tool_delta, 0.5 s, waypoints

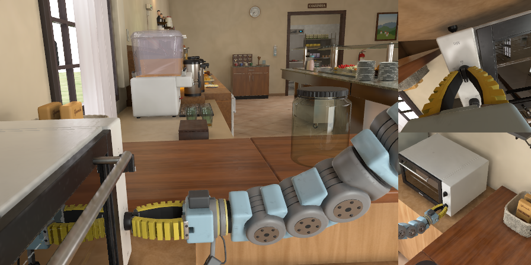R -120 283 532, -100 1 -3, 3 0 -100, 13. Camera 303, -1 23 97, 100 3 0

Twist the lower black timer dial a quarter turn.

R499500500500500507487
